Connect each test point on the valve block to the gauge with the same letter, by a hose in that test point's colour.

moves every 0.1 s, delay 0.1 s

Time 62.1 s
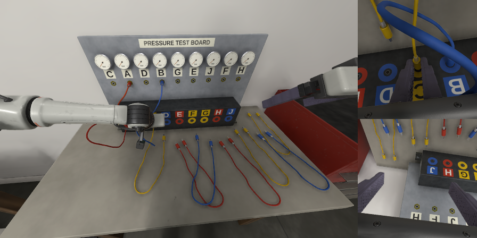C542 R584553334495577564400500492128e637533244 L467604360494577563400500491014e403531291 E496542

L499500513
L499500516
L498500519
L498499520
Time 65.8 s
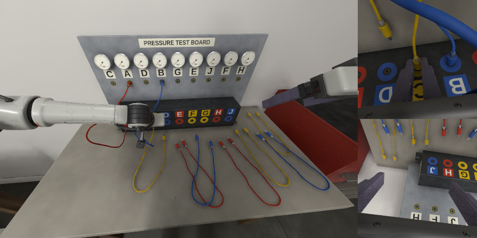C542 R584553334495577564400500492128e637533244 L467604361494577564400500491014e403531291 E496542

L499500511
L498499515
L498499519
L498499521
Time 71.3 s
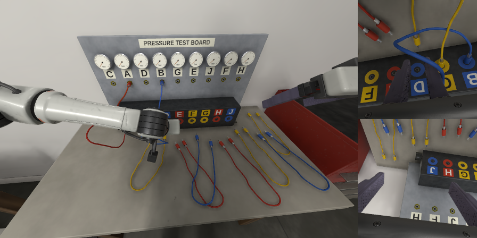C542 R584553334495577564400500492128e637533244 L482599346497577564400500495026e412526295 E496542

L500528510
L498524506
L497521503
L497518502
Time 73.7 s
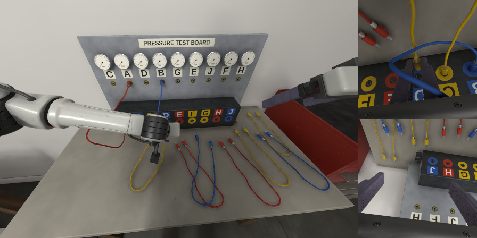C542 R584553334495577564400500492128e637533244 L482602347497577564400500495014e413530295 E496542

L495464487
L493458491
L493452494500499501500
L492449496
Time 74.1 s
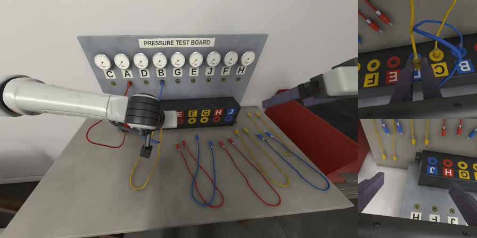C542 R584553334495577564400500492128e637533244 L480584342498577564400500496014e409521292 E496542

L490449498500499500500
L481454504500498499500
L471461511
L463472519500499500500
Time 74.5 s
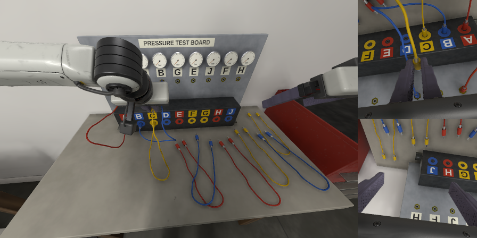C542 R584553334495577564400500492128e637533244 L473563343496577564400501494014e403511286 E496542

L457482524
L455492527e475505482
L455498528501499500500
L455500529
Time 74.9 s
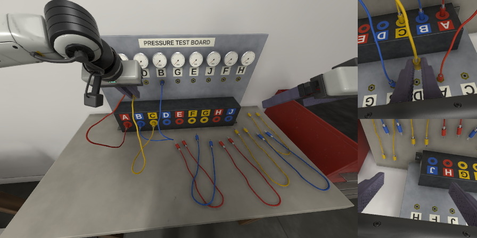C542 R584553334495577564400500492128e637533244 L455556353496577564400501493014e391511278 E496542

L455501529500499501500
L456502529
L458505528
L463506527
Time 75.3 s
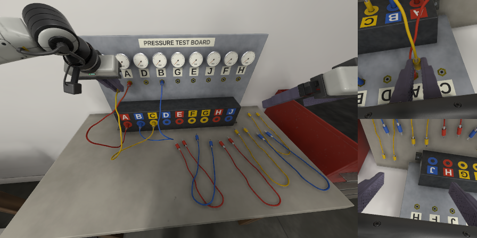C542 R584553334495577564400500492128e637533244 L435557365495577563400500492014e384515273 E496542

L469507524501499500500
L479506518
L487505512
L493502506
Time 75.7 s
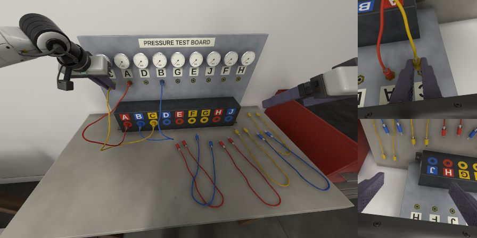C542 R584553334495577564400500492128e637533244 L423560375495577564400501491014e382519272 E496542

hold
hold
hold
hold
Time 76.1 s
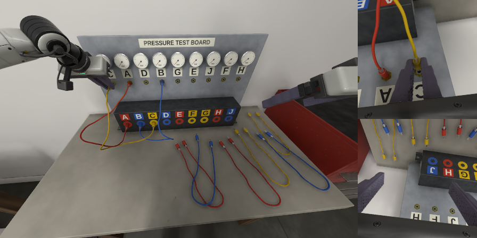C542 R584553334495577564400500492128e637533244 L422560376495577564400500491014e382520272 E496542

hold
L500500504
L500501509
L500501511
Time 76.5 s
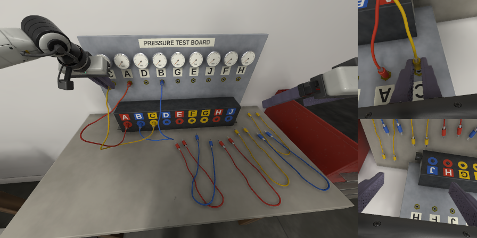C542 R584553334495577564400500492128e637533244 L422560377495577564400500491014e382520273 E496542

L500500511
L499500512
L499500514
L499500516
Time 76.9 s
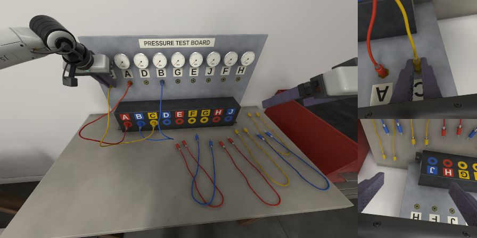C542 R584553334495577564400500492128e637533245 L422560381495578563400500491014e385520276 E496542

L499500518
L498500520
R500502503 L499500521
L499499519
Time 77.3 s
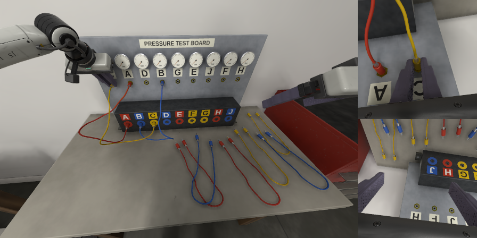C542 R584553335495577564400500492128e637533245 L422560383495579561400500491014e388520279 E496542

hold
hold
hold
L500499513
L500500507
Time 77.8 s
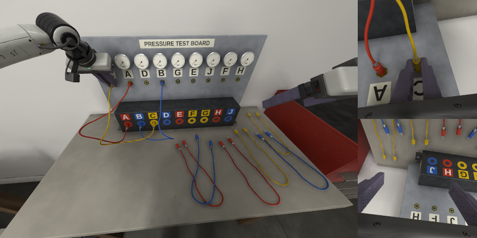C542 R584553334495576564400500492128e637533245 L422561383494580560400500491014e388519280 E496542

R500502504 L500500503e493498493
L501500500
L501500500
hold
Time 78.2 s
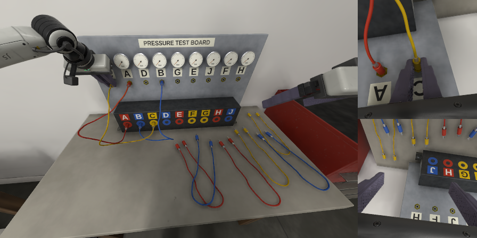C542 R584553334495577564400500492128e637533244 L421561382494577563400500491014e386519276 E496542

hold
hold
L501500499501500500512
hold
hold
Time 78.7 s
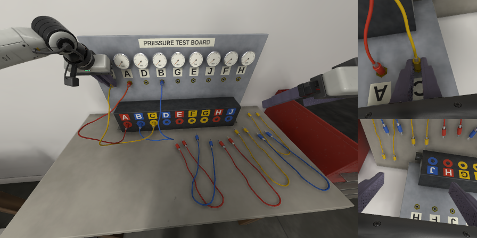C542 R584553334495577564400500492128e637533244 L422561382494577564400500491014e386519276 E496542

hold
R499501500500500500460 L499499499
R495504501500500500460 L500497496
R490508502500500500460 L501492490
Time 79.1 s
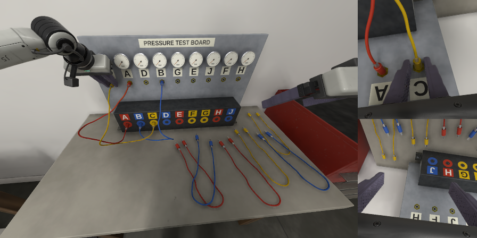C542 R584554334495577564400500492128e637533244 L422560381494576564400500491026e385519275 E496542

R481515504 L500485479
R471522505500500500460 L499481469
R464527507500500500460 L494484460
R462529508500500500460 L488489455499501500500
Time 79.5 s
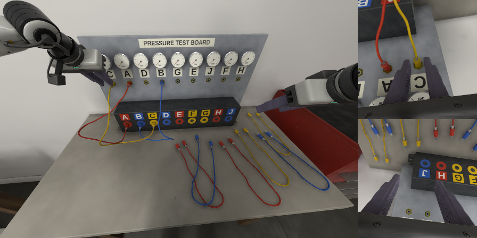C542 R574561336495577564400500493058e636535251 L422554371494576565400500491026e381517270 E496542

R461530508500500500477 L483495454
R460530508 L479501453
R460530508 L478503453
R460530508 L478504454
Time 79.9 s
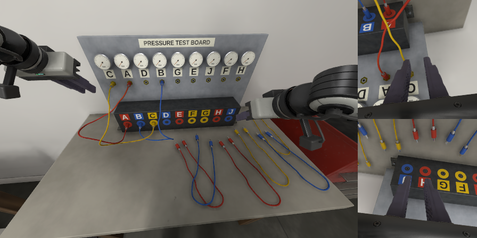C542 R557575340496577564400500493025e629541268 L414552350495576565400500492026e371520255 E496542

R461530508 L478505454
R461530508 L478505455
R460530507501501501500e467518530 L480506457
R461530508 L483506462
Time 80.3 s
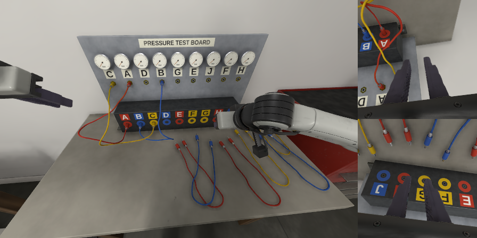C542 R540588343496577564400500493025e616550284 L405554330495576565400500492026e364527235 E496542

R464528507500500500500 L487505473
R469525506 L492503484499501500500
R478517505 L496501493
R486511503
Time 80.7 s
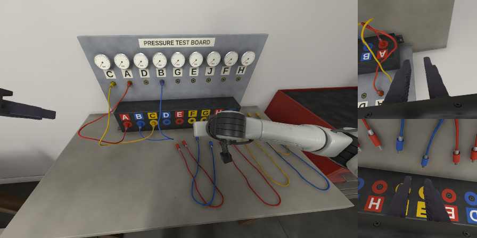C542 R525600346497577564400501494025e602557294 L400555320495576564400500493026e362533222 E496542

R494505501
R498501500
hold
hold
R500504501500501500500
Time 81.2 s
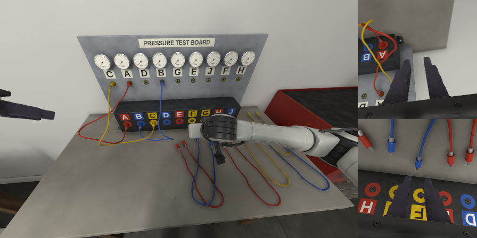C542 R522602346496577564400500494025e599559296 L400555320495577564400500493026e362533221 E496542

R500511501
R500520501500501501500
R501525503500502501500
R501524505
